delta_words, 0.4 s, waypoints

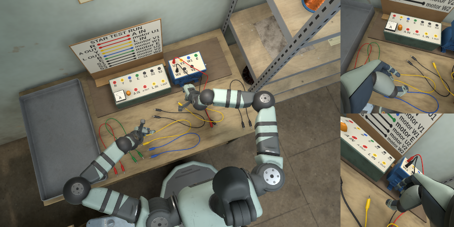R 72 1309 418, -14 99 -1, -22 -2 98, 18, tips 13 18 104, 13 60 105, 6 37 62, -8 34 56. L -98 1256 225, 74 65 18, 66 -65 -38, 17, tips 12 -19 105, 13 -60 105, 6 -37 63, -9 -34 56. Base. Camera 2268, 0 97 24, 100 0 0

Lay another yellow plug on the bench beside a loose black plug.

R right 4 down 39 near 15 tipaway 4 cw 21 tipleft 15 open 1t500499500i500500500m500500500r500500500 L right 0 open 1t500500500i500499500m500499500r500500500 B500500500
